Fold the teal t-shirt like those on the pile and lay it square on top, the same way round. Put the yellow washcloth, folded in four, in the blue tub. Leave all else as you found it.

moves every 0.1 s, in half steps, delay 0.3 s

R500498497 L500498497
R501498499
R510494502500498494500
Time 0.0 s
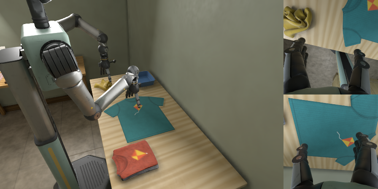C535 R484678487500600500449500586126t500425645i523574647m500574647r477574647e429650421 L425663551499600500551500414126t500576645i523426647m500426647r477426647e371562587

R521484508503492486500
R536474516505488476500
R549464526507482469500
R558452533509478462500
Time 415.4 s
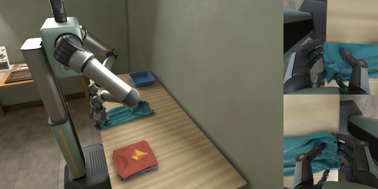C535 R425720466499600507406501466026t500479642i523525646m500523645r477523645e483620415 L412720496504600495594498534038t500528644i523472646m500473646r477472646e438621565

Rt500497502r500500501 L499502501t500496500i500504500m500504500r500504500
R501504501i500496500 L499502501t500500502r500502501
Rt500496502 Lt500502502i500501501m500502501r500500501
L499504501t500503502i500500501
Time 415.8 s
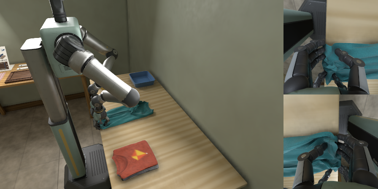C535 R425720465498600506406501466020t500482642i523524646m500520646r477520645e483620415 L412720496503600495594499535022t500518641i523479645m500478645r477479645e438621565

hold
R503504500t500495502i500497500m500501501r500501501 Lt500504502i500499501m500501500r500499501
R503502500t500496502i500499500 L501502501t500505503m500499501r500498501
Rt500501501i500497499m500498500r500498500 Lt500500501i500501500m500502500r500501500
R504504502t500506499i500494499m500495499r500495499 Lt500495499i500505499m500505499r500505499
Rt500507498i500493498m500494498r500494498 L501504501t500493498i500506498m500506498r500506498
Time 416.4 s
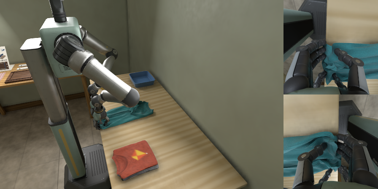C535 R425720465498600506406501466022t500481643i523524647m500521647r477521647e483620415 L412720496503600495594499535022t500519643i523479646m500479646r477479646e438621565

Rt500508498i500491498m500495498r500495498 Lt500492498i500506499m500507498r500506499
Rt500507498i500489498m500495499r500495499 Lt500493498i500505499m500508498r500504499
L504502504i500505499r500503500
R504502502t500504499i500489498m500497500r500497500 Lt500496499i500505499m500508499r500503500
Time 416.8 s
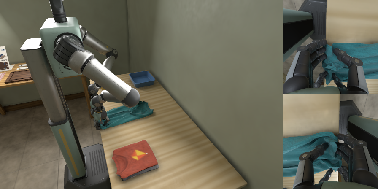C535 R425720466498600506406500466011t500487642i523525647m500516645r477516645e483620415 L412720496503600495594499535016t500514642i523482645m500480646r477484645e438621565

Rt500504499i500489497m500497499r500497499 L507504505i500505499
R506504503i500488497m500497499 Lt500497499i500506499r500503499
Rm500496499 Lt500497500m500509498
Rt500503499r500498500 L510504505i500506499
Lr500502500
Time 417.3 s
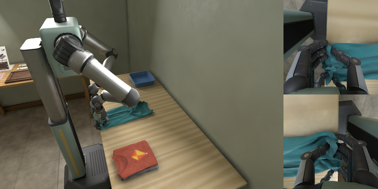C535 R425720465497600506406500466005t500491641i523523647m500513645r477512644e483620415 L412720496502600494594500535009t500508640i523484646m500481647r477488645e438621565

Lt500498500i500507499m500510498r500502500
R508502503 L510504505t500498499r500502500
Rt500504499 Lt500497499
R508504503 L511504506i500508498m500511497r500503500
Ri500487497m500496499
Rr500498500
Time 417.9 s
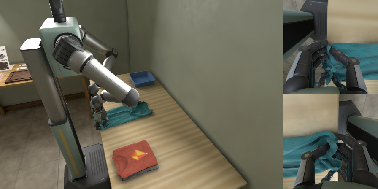C535 R425720465497600506406499466004t500492641i523524647m500513645r477511645e483619415 L412720496501600494594501535006t500506640i523484647m500482647r477490645e438620565

Lt500498500i500509498m500512497
Rm500495499
L511504506r500502499
Lt500497499i500509497
Ri500486497 Li500510497m500513496
Lr500502500
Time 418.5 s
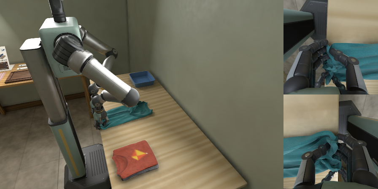C535 R425720465497600506406499466004t500492641i523524647m500513646r477510645e483619415 L412720496501600494594501535005t500505641i523485647m500482648r477491645e438620565

hold
Rt500505498m500494498r500498499 Lt500496499r500503500
R508502503t500506498i500485497r500497499 L511502506t500495498i500511497m500514496r500503499
R508498503 L511500506
Ri500485496 L511498506i500512496m500515496r500503499
R506496503t500507497i500484495m500493498r500497499 L511496506t500496498
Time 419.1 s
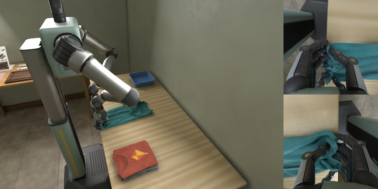C535 R425720465497600506406499466004t500492641i523524647m500513646r477510645e483619415 L412720496501600494594501535004t500504641i523485647m500482648r477493645e438620565

R506496503 Lt500495498
L510498505i500513495
R506496503 Li500506498m500515495r500502499
R506494503500500497500 L504500502r500503499
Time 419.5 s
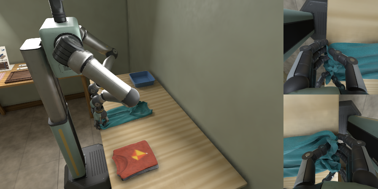C535 R425719465497600506406500466003t500493642i523524649m500514646r477509645e483619415 L412719496502600494594500535002t500503641i523487647m500483648r477495644e438620566

R506494503 L500496500t500495497i500502500
R499496501m500492497r500497499
R497496500t500507497 Lt500494497
L496498501
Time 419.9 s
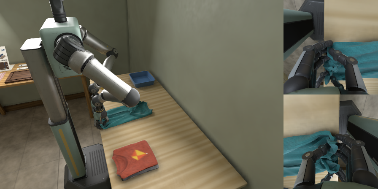C535 R426718466498600506406501466003t500493642i523512645m500514646r477509645e484619415 L414718496503600495594499535000t500503641i523497644m500485648r477496644e439620566

Rm500491497
Ri500497500
hold
hold
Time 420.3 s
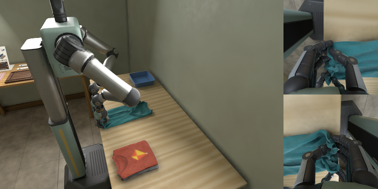C535 R426718466499600506406501466003t500493642i523510644m500514646r477508644e484619415 L413718496503600495594499535000t500503641i523498644m500485648r477497644e439620566

R500492500t500508497r500497499 L500492500
R500482500 L500480500
R504470502501500501500 L503468500497500500500
R508458503i500497499m500490497 L507458502
R511452506 L510454505497500500500
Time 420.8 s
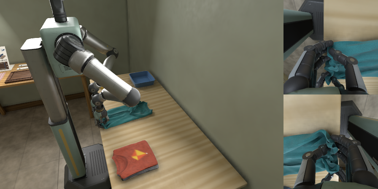C535 R426716466499600506406501466003t500493642i523509645m500514646r477507644e484619415 L414716497503600495594499535000t500503641i523498644m500485648r477497644e439619566

R512454508t500508496r500498500 L512454508497500500500
R515458508501500501500r500498500 L517456509
R517462509 L518462511
R515470508i500497499 L515470508
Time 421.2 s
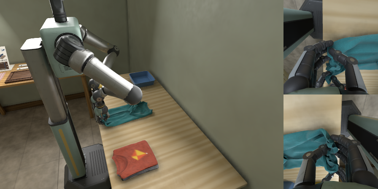C535 R429707467498600507406500466002t500493642i523508645m500514647r477506644e487615415 L416707497503600492594500535000t500503641i523498644m500485648r477497644e442614569

R511478506 L514480506499500499500e509476513
R506488503t500509496m500489497 L507488505
L501494501500500500500
hold
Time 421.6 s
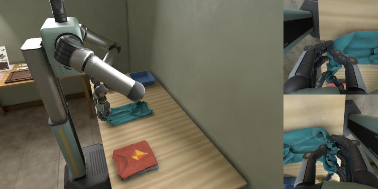C535 R433700468497600508406500466002t500493642i523508645m500514647r477505644e490610416 L420700499503600492594500535000t500503641i523498644m500485648r477497644e444609571

Rr500498499
Ri500497499
hold
hold
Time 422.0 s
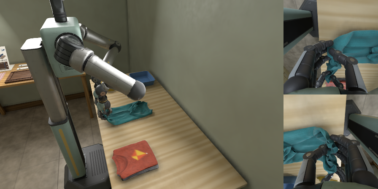C535 R433700468497600508406500466002t500493643i523508645m500513647r477505644e490610416 L420699499503600492594500535000t500503641i523498644m500485648r477497644e445608571

R507486505 L507488505
R517474509r500499500 L517476509
R529462514501500499500e523464501 L531464515
R540456517e525454501 L539456518
R546456520500498500500e524452497 L546456520
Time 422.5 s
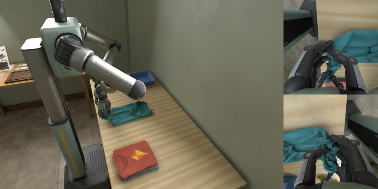C535 R435697469497600508406500466002t500493643i523507645m500513647r477504644e491608417 L423697500503600492594500535000t500503641i523498644m500485648r477497644e445606572

R547462522m500489496e519456494 L547462522
R549468523500500500500e514462492 L550470522499500501500
R550476525e513466491 L551476523
R553480525500500503500e509468489 L554480526
